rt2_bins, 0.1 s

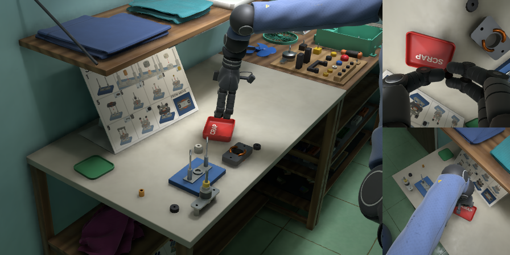R 404 -834 100, 12 -1 -99, 4 100 -1, 1, tips 0 -14 158, 15 10 160, -15 10 160. Base. Camera 592 629 904, -5 -86 -50, -100 4 3

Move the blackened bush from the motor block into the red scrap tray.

0 124 117 118 128 125 116 255 128 128 128 128 128 128 128 128 128 128 128 128
